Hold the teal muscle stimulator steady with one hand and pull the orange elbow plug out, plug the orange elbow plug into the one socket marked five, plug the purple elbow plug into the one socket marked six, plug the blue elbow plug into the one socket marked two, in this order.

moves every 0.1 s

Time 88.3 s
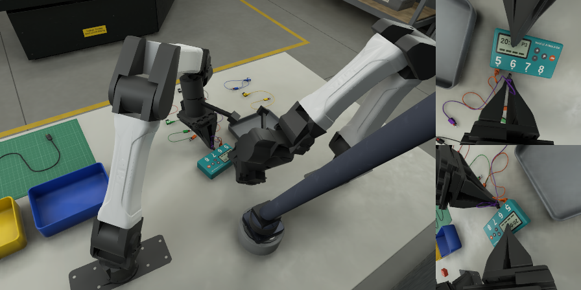C548 R517651379449580531586546522000 L505654389517596479428497430007

R533537497496498482500 L503500499499501499500
R545547497495498475500 L502501499
R547549496494498474500
R547548496
R546548495
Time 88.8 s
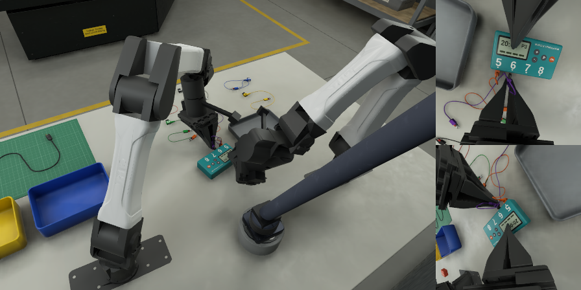C548 R517651379450580531586545523000 L505654389517596479428498431007

hold
hold
hold
L502501499500500501500
R548549495 L502500499501500501500
R551551495493498473500 L502500498
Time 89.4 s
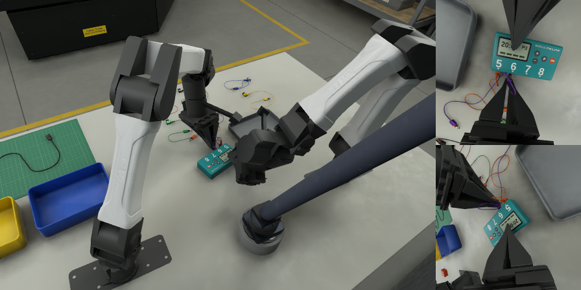C548 R517651379449580532586545523000 L506654389516597480428497431007

R555553496492498470500 L501499497
R558555495492498469500 L502498498
R560556493491498468500 L503497497
R560556496 L505496494499500499500
R560556496491498468500 L506495490497501498500
R560556495491498468500 L509492488495501497500
L511490486494501497500
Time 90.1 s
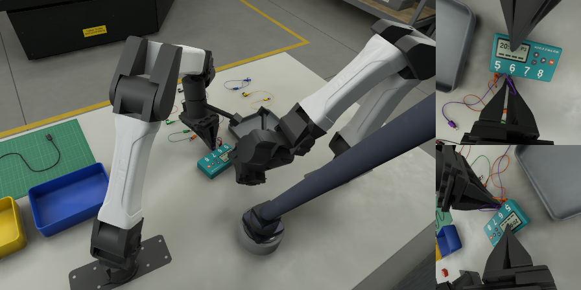C548 R518652380450580533587544523000 L506654388516597479428497430007

L512492487
L513496488
L511497488
L509497487
L507497486
L505496484
L506492484
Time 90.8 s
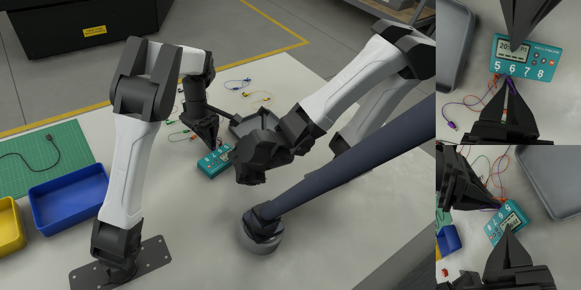C548 R517652380450580533587545523000 L506655388516597479428497431007

L508489482493501497500
R559555496492498468500 L513490477490501496500
R557554497492499469500 L519491471486501494500
R554551499493499471500 L522488462481500492500
R551549500493499473500 L524484454476499490500
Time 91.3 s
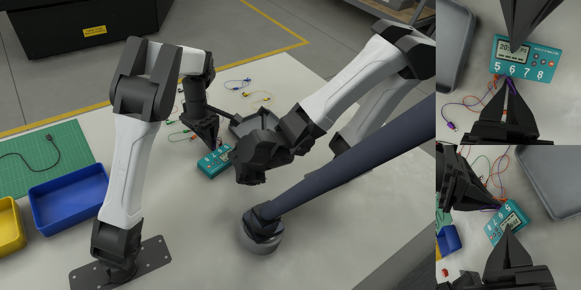C548 R517651380449580533586545522000 L507655387516596478429496430007

R550550501494499473500 L527480449473500487500
R550551502 L531476446471502486500
R553552503494500471500 L534473443472505487500
R556553503494500470500 L536472440475506488500
L537473437478504491500
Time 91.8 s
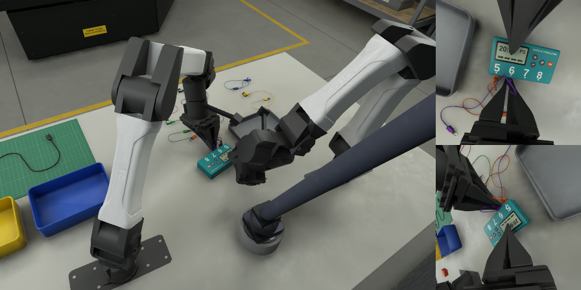C548 R518652380450580533587545523000 L507654386517596476426496432007

R555552503 L536475434479501493500
L534475436476498492500
R555553503 L533475437471497487500
L533474438467500484500
L533474442467502484500
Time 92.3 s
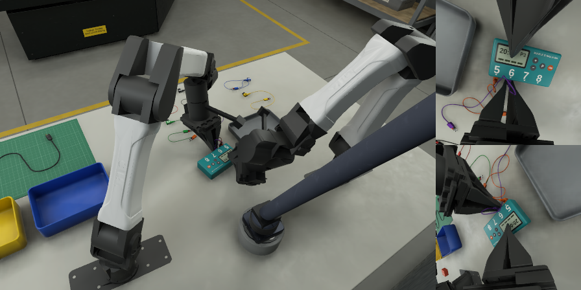C548 R517652380450580533586545523000 L508654385516596478429496430007

R555552501493500470500 L527479454475503488500
R554552500493499471500 L521484465484502492500
R553552500 L520485467486501493500
hold
L520485466
hold
R551550499 L519486468486502493500
R543543498494499476500 L515489475488501494500
R534536497495499481500 L509493484491501496500
R536538496494498479500 L503496495496500498500
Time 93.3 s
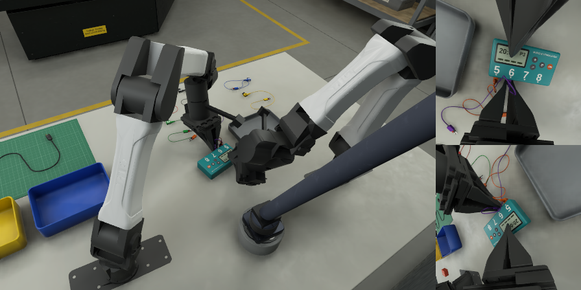C548 R517651379448579532586546522000 L507655386515596477428495431007

R540542496494498476500 L498499505500500500500
R542543495494497476500 L495501510503499501500
R542543494 L494501513505499502500
R542543496493498476500 L494501513505499502500
hold
R542543494 L494501512
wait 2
L496501507503499501500
R539540495494498478500 L497501503500500501511
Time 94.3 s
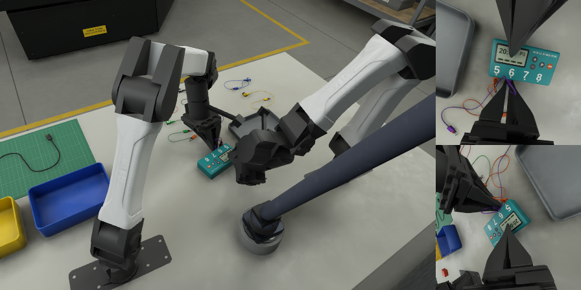C548 R517651379449580532586546523000 L507655387515596478428496431007

R524523496497499487500 L497501503
R509504499500500496500 L497499504
R506491500500499498500 L494488506
R506480503498500498500 L491474507502500500500
R507466509494507500500 L485463498502500500500
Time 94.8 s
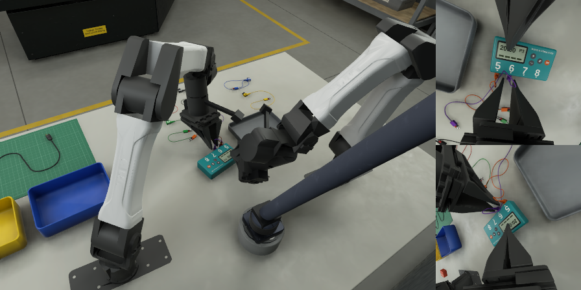C548 R519648380449580533586545523000 L505650388515596478428495431018

R508457519489517503500 L479459484501500501500
R511458527484530505500 L474462469501500501500
R514465530480541505500 L471469456502500501500
R513472530478548506500 L468473446502501502500
R511477531478550507500 L467474443503501504500
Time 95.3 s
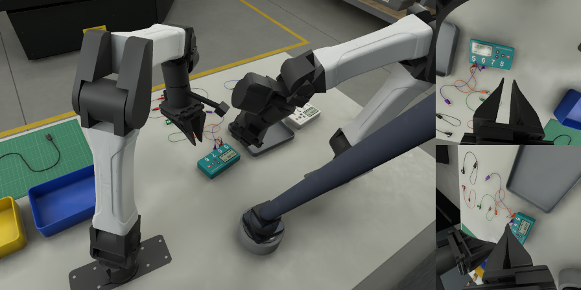C548 R523630392461585535579550464000 L493634372514597481428496431018

R509482530479551508500 L468476448506501506500
R508486530480552508500 L473480459509501508500
R507489529482551508500 L491494498509501509500
R506491529483551509534 L509508537508500508500
R505494529483552509500 L521520557505500506500
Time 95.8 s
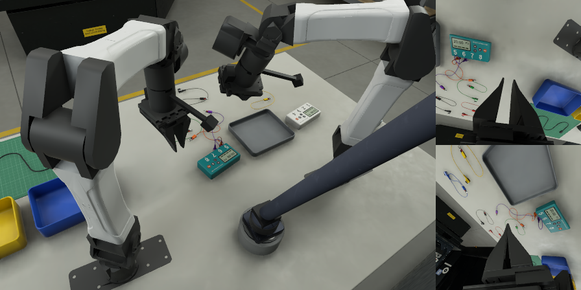C548 R526623407478592531510534407006 L486627364502600494427497431018

R505496529484553508500 L524522558504500504500
R505499530485553508500 L520516546
R505500532486553508500 L515512536
R504502534486553508500 L509508524500500501500
R503504535487554507500 L506506516
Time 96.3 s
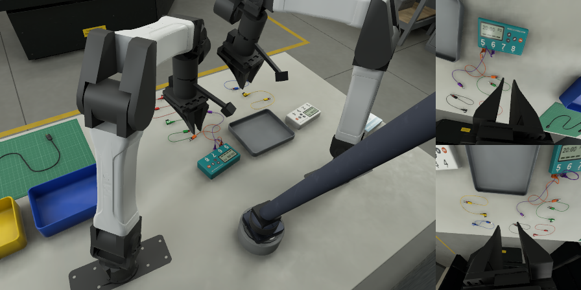C548 R528622422489597521428507431034 L494635385498600497428497431018

R504508535487554506500 L503504508
R505510536488554506500
R507512537488554506500
R508513538488554506500
R508517542488554506500 L500501501500500501500
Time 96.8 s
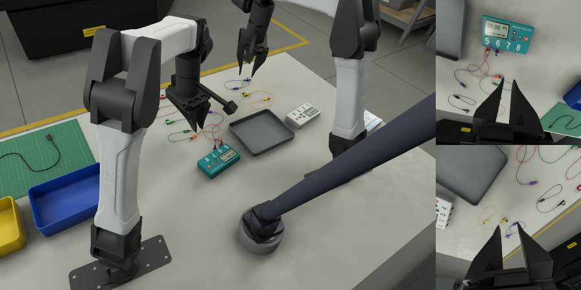C548 R530627440493599509402491517034 L495635387498600497428497431018

R509520546489554506500
R510524549489554505500
R512527551489554505500
R512531553489549504500
R512533551490543503500
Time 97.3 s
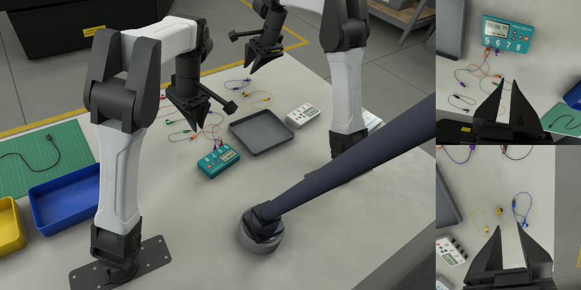C548 R535639463488599498453496588034 L495635387498600497428497431018

R510532544493530502500
R508529532496517502500
R505522520499507501500
R503516511
R502509505
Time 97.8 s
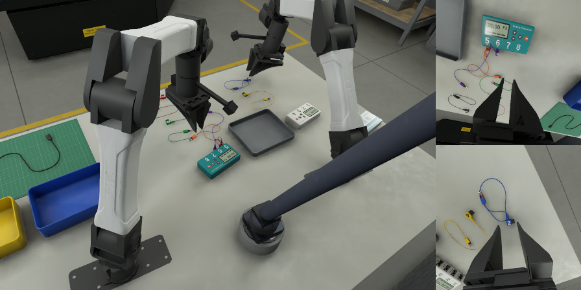C548 R538650477485599496480501598034 L495635387498600497428497431018

R501505503
hold
hold
R502507501
R502510502499501500500
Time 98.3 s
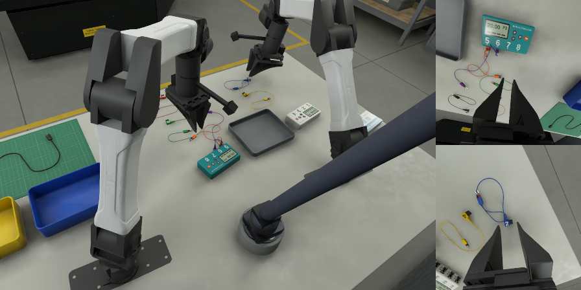C548 R538652478485599497481500598034 L495635387498600497428497431018

R502515501
R502517501500501500500
R501517500
R501515500
R502511500
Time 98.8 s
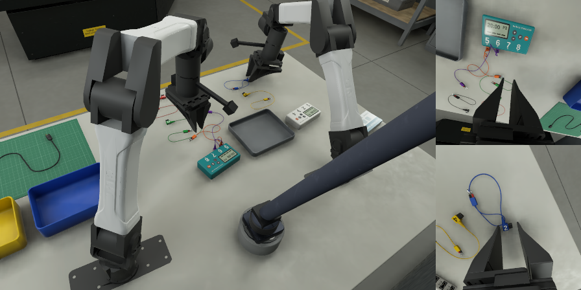C548 R538658478484599497481500598034 L495635387498600497428497431018

R501508500
hold
R501506500499501500466
hold
hold
hold
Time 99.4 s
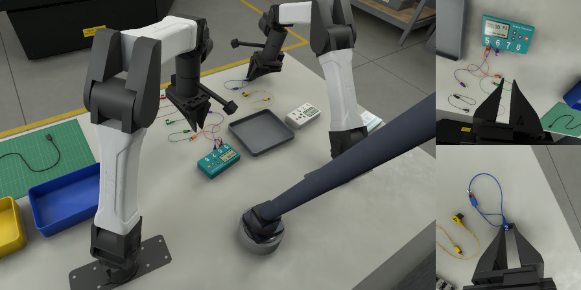C548 R538658478484599496482501598018 L495635387498600497428497431018

hold
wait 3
R507490501500500500500
R516475501
R535468501
R553470501501500499500
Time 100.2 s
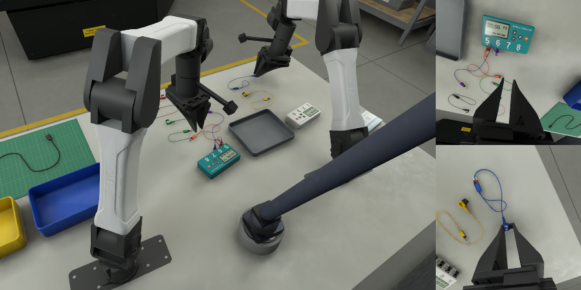C548 R545652477485599495481502598018 L495635387498600497428497431018

R566475499
R570483494501499500500
R569492488
R565501484500499500500
R545512484
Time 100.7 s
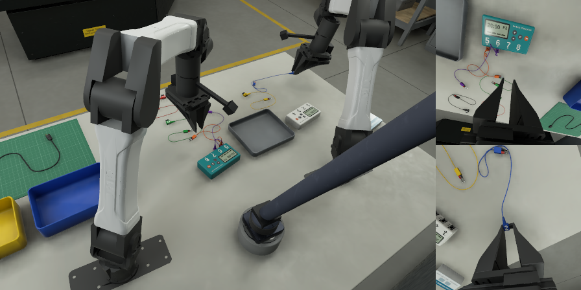C548 R580647475485599496481501598018 L495635387498600497428497431018

R524521488500499500500
R507523493500499500500
R499518497499499500500
R498510500
hold
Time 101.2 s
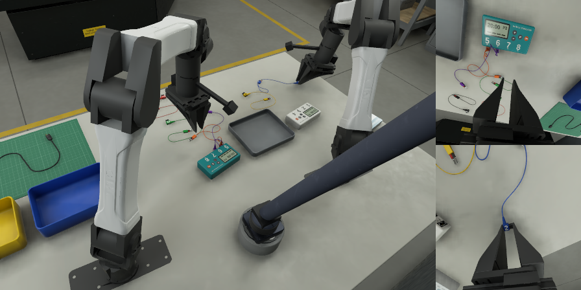C548 R583655473485599495480501598018 L495635387498600497428497431018

hold
hold
R500505499
R500507499499500501500
R499509499
R499510499
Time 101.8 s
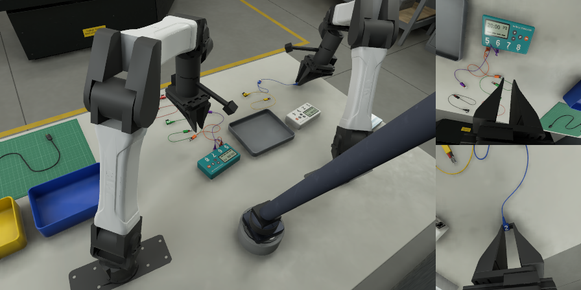C548 R583656472484599495480502598018 L495635387498600497428497431018

R500509500500500500500
R500508500
R500506500
R500505500
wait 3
R501501500
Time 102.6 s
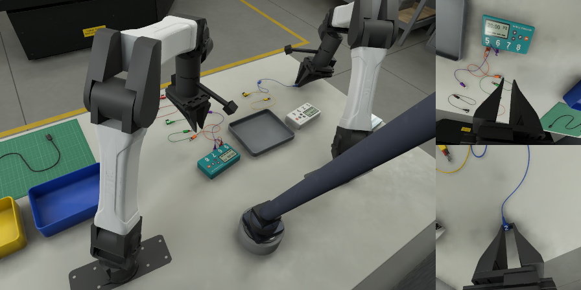C548 R583658473484599495480501598018 L495635387498600497428497431018

R500497500500500500513
R500497501
hold
hold
R499496501
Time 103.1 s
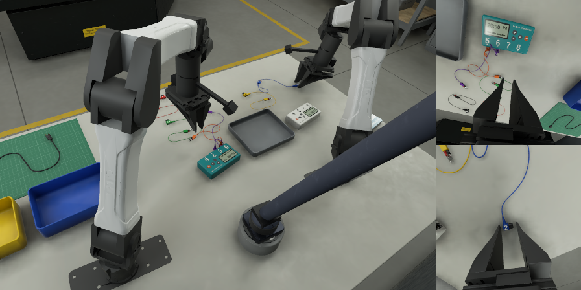C548 R583657472484599495480502598031 L495635387498600497428497431018

R498488497501497499500
R497479492502492498500
R495478486502477495500
R495483481501462492500
R497490480499451490500 L500501500
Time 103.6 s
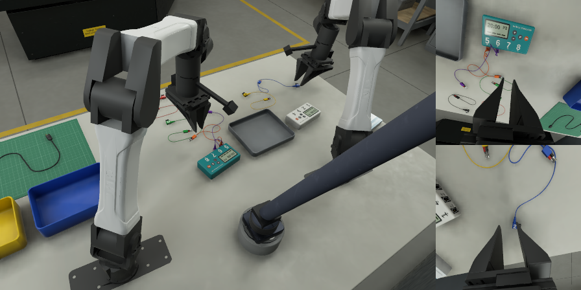C548 R581651466494599491446504584031 L495635387498600498428497431018

R501493480497447490500
R504495485496446490500
R506496488494447491495
R506497492492447490500
R505497495490447490500
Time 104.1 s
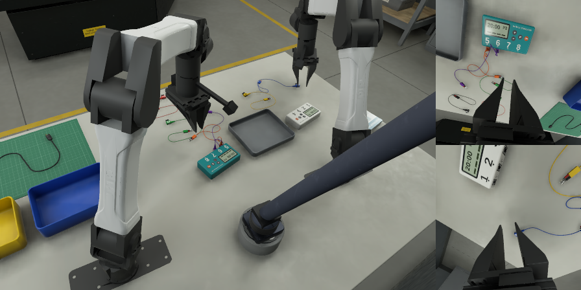C548 R583648460520597490403521509026 L495635387498600497428497431018

R505497498488447490500
R505497500486447490500
R504497504486448489500
R501498508485449489500
R498499510483450488500
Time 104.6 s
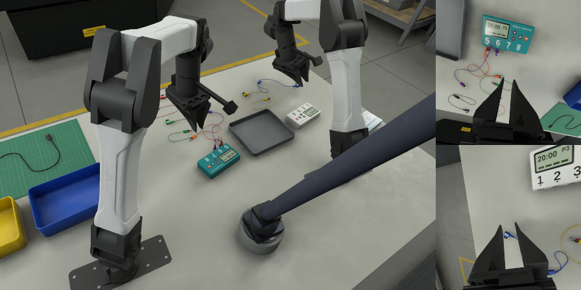C548 R585647462544590498438528426026 L495635387498600497428497431018

R496500512481450486500
R493501514481452485500
R489501515481456486500
R487502514483463487500
R487503512486471489500
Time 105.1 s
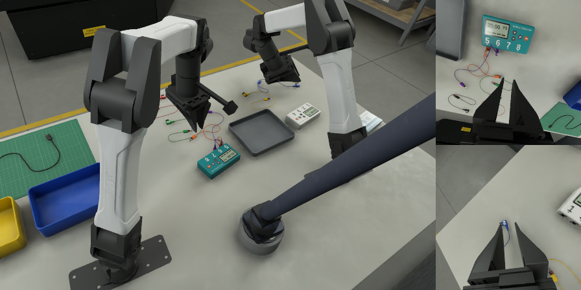C548 R581646468560580510505509401026 L495635387498600497428497431018

R489506510492483493500
R491507507497492497500
R494505505499497499500
hold
hold
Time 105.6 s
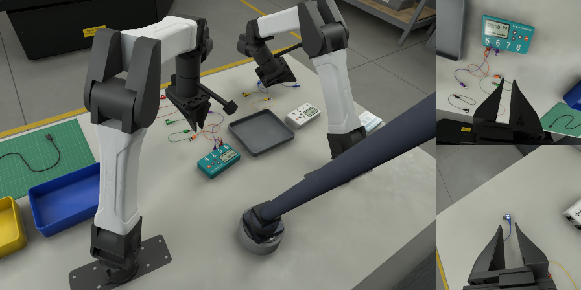C548 R577648470562577514521501402026 L495635387498600497428497431018

hold
R503500503
R508501504500498499500
R508509504499497499500
R508515502497497499500
R505514502
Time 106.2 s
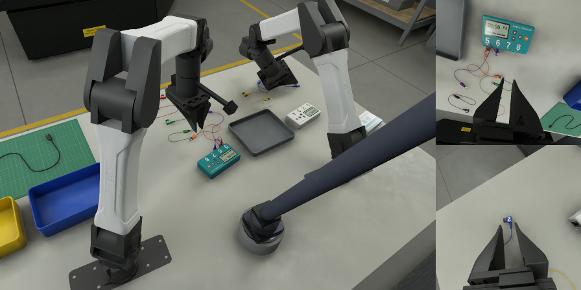C548 R580651472563577515524499403026 L495635387498600497428497431018

R503512501
R501511500
R502509499
hold
hold
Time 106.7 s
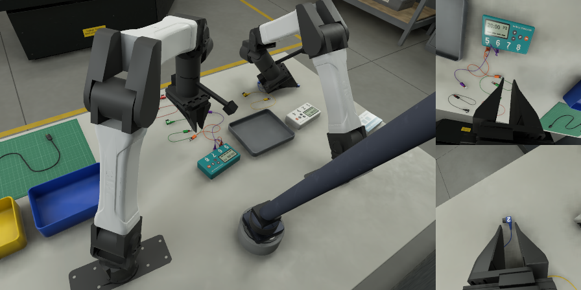C548 R580654472563577515524499403026 L495635387498600497428497431018

hold
R500502499
R500501498499499501500
hold
R500502498
R500504498500500500500
R502507498
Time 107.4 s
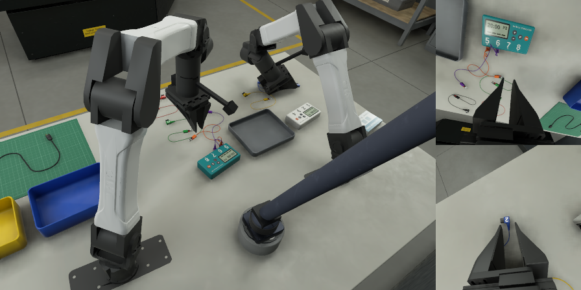C548 R580656471562577515525498403026 L495635387498600497428497431018

R502510499499500500500
R501511500
R500512499
hold
R500511499499501499474
hold
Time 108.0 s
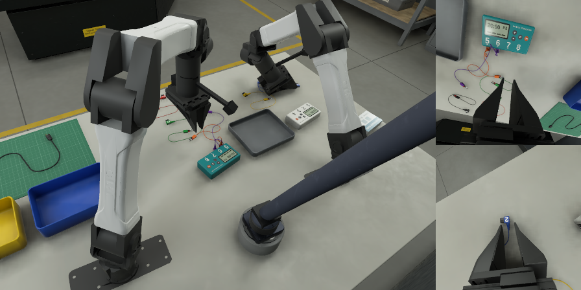C548 R580656471563577515526497403013 L495635387498600497428497431018

R501512500
hold
hold
hold
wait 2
R499506501500500501520
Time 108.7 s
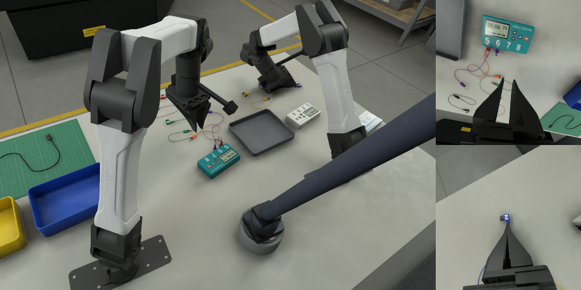C548 R581656471563576514525497403000 L495635387498600497428497431018

R500499501500500500500
R499496501
R498493502
R499492502
R500492502
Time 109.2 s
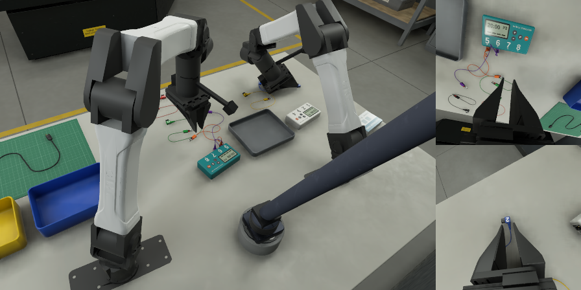C548 R580654471564576513526496403020 L495635387498600497428497431018

R500493501
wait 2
R500496501
hold
R499496501502500501500
hold
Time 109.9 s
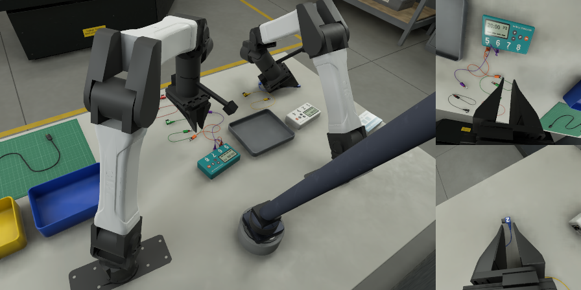C548 R581653471563576514525496403020 L495635387498600497428497431018

hold
R501502499501502501500
R503505498501503501500
R502506498502503501500
R502506499
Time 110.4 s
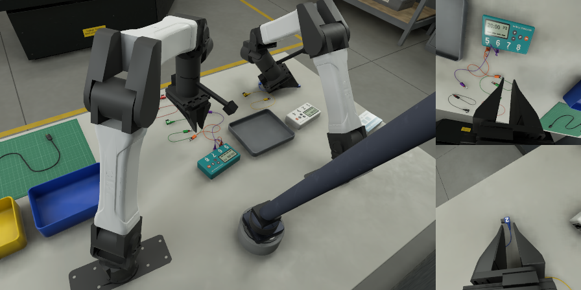C548 R581654471563576514523499403020 L495635387498600497428497431018

R502506499
R502508499
R502511499
R502512499
R502510499
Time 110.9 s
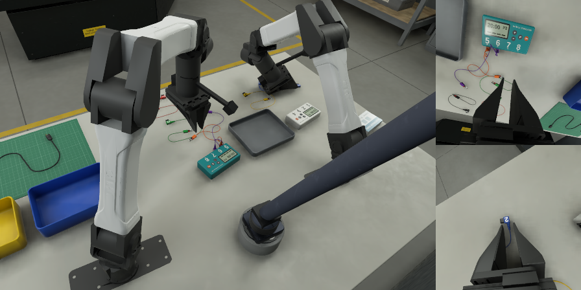C548 R581656471563577514523499403020 L495635387498600497428497431018

R502509499499501500480
hold
R501510500
hold
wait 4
R501505500
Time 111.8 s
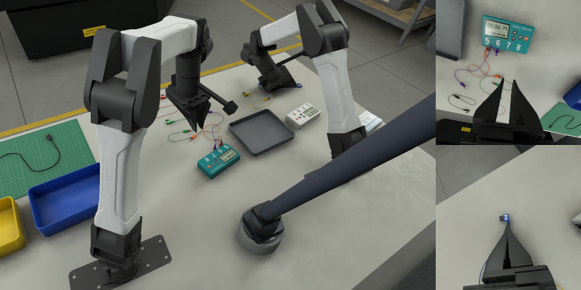C548 R581656470563576513523498403000 L495635387498600497428497431018

R500500500500500500518
R500500501
hold
hold
R500500500
